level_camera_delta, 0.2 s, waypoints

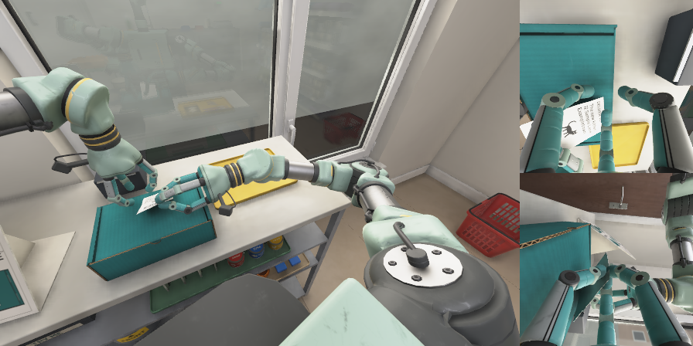R -213 331 294, -90 5 -44, -23 -90 36, 0, tips 0 -8 146, 6 4 146, -6 3 146. L -310 358 347, -3 100 7, -82 -6 56, 41, tips 0 28 146, 25 -14 147, -24 -14 147. Base. Camera 1287, 0 65 76, 100 0 0

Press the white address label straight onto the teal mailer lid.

R500500500t500508496i490493493m510495494 L478512490500500500499t500500500i500500500m500500500 B500500500
